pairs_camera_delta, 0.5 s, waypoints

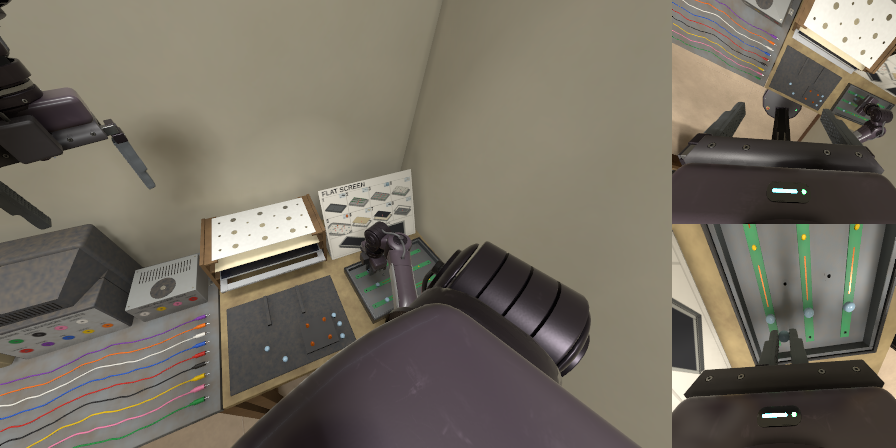R 130 175 854, 0 68 73, 35 69 -64, 15. L -330 -37 309, 0 68 73, 73 -50 46, 110. Base. Head -43 47. Camera 806, 0 -68 -73

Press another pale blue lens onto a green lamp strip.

R: position x=+84 y=-36 z=+52 rotation rx=+0.3 ry=+0.2 rz=-0.1 grip=-15 | L: position x=+0 y=+0 z=+0 rotation rx=+0.1 ry=+0.0 rz=+0.0 | base forward=+0 left=+0 turn_left=+0.0 | head pan=+0.1 tilt=+0.0
